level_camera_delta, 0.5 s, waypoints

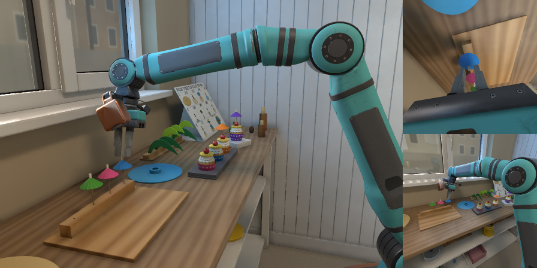R -230 241 818, -8 96 -25, 95 0 -30, 20. Camera 373, 0 23 97, 100 2 0

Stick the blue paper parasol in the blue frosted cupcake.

R500508500501500500497
